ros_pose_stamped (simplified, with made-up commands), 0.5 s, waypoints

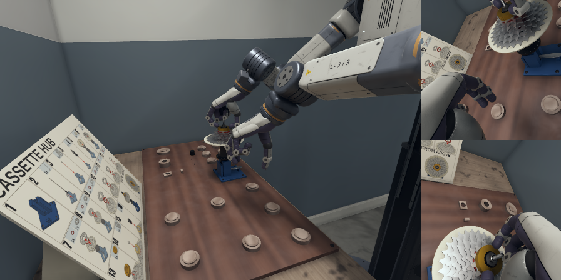R 540 12 998, 0 1 -100, 96 -28 0, 19, tips 16 23 107, 17 70 108, 6 44 63, -10 41 57, -21 41 52. L 462 178 963, 0 0 -100, -91 42 0, 61, tips 15 -8 124, 24 -85 125, 6 -85 125, -10 -40 66, -21 -39 60. Base. Camera 488 693 1210, 13 -93 -34, -99 -13 -5
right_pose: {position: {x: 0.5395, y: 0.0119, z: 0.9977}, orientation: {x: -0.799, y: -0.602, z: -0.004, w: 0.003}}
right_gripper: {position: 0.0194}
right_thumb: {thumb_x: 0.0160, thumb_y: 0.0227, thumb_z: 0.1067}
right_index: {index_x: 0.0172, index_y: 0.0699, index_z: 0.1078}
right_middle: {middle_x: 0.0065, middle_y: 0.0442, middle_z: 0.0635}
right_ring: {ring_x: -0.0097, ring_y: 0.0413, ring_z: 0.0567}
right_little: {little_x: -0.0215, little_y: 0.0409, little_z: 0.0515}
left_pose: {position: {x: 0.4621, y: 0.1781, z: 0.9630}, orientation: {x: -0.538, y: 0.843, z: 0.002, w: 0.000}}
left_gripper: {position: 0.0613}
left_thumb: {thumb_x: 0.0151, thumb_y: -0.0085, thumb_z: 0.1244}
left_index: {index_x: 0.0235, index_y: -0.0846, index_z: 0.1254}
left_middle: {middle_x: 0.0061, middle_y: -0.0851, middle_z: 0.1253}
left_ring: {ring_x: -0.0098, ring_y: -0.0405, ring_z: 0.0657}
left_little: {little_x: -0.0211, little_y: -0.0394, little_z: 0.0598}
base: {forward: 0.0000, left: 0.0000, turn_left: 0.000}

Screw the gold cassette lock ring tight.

right_pose: {position: {x: 0.5391, y: 0.0117, z: 0.9966}, orientation: {x: -0.819, y: -0.573, z: 0.001, w: 0.001}}
right_gripper: {position: 0.0045}
right_thumb: {thumb_x: 0.0170, thumb_y: 0.0272, thumb_z: 0.1049}
right_index: {index_x: 0.0180, index_y: 0.0632, index_z: 0.1056}
right_middle: {middle_x: 0.0065, middle_y: 0.0454, middle_z: 0.0623}
right_ring: {ring_x: -0.0101, ring_y: 0.0437, ring_z: 0.0554}
right_little: {little_x: -0.0209, little_y: 0.0405, little_z: 0.0520}
left_pose: {position: {x: 0.4620, y: 0.1777, z: 0.9632}, orientation: {x: -0.538, y: 0.843, z: 0.002, w: 0.000}}
left_gripper: {position: 0.0617}
left_thumb: {thumb_x: 0.0152, thumb_y: -0.0079, thumb_z: 0.1244}
left_index: {index_x: 0.0235, index_y: -0.0848, index_z: 0.1254}
left_middle: {middle_x: 0.0060, middle_y: -0.0849, middle_z: 0.1256}
left_ring: {ring_x: -0.0099, ring_y: -0.0405, ring_z: 0.0650}
left_little: {little_x: -0.0208, little_y: -0.0395, little_z: 0.0600}
base: {forward: 0.0000, left: -0.0001, turn_left: 0.000}
